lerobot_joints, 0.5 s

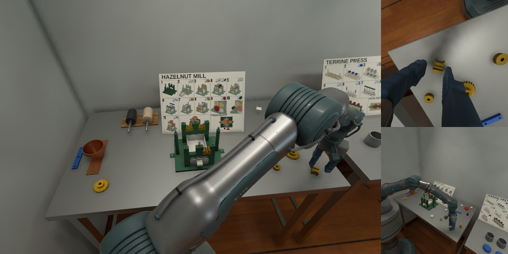R joints 62 61 61 1 58 -26, 373 -627 44, 0 1 -100, 59 81 1, 40. Torso joints 192. Base. Camera -79 -86 713, 74 -6 -67, -10 -100 -2
{"j1.pos": 61.5, "j2.pos": 61.1, "j3.pos": 60.9, "j4.pos": 0.5, "j5.pos": 58.2, "j6.pos": -25.6, "grip.pos": 44, "t1.pos": 192.3, "forward.pos": 0.0, "left.pos": 0.0, "turn_left.pos": 0.0}

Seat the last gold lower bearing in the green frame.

{"j1.pos": 61.6, "j2.pos": 63.3, "j3.pos": 61.5, "j4.pos": 0.7, "j5.pos": 55.3, "j6.pos": -27.4, "grip.pos": 44, "t1.pos": 192.3, "forward.pos": 0.0, "left.pos": 0.0, "turn_left.pos": 0.0}
